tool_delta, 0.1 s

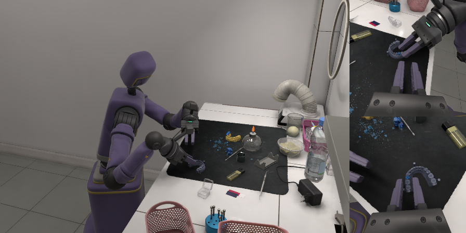R 46 614 944, 70 64 31, 40 1 -92, 18. L 44 578 1018, -7 38 -92, -100 0 7, 13. Camera 643, -1 42 91, 100 2 0

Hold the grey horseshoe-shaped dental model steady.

R500500500499500500482 L500500500
